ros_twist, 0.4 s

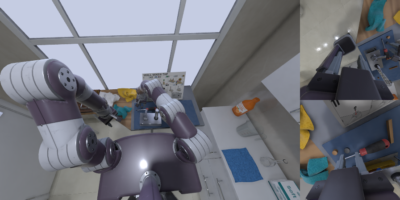R 502 27 74, -3 0 -100, -28 -96 0, 32. L 270 217 286, 0 -1 -100, 75 -66 0, 50. Base. Camera 12 -5 928, 53 -5 -84, -9 -100 0

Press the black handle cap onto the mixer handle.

right_twist: {linear: {x: 0.011, y: 0.021, z: -0.003}, angular: {x: 0.01, y: -0.08, z: 0.59}}
right_gripper: {position: 0.032}
left_twist: {linear: {x: 0.000, y: 0.000, z: 0.000}, angular: {x: 0.00, y: 0.00, z: 0.00}}
left_gripper: {position: 0.050}
cmd_vel: {linear: {x: 0.000, y: 0.000}, angular: {z: 0.000}}
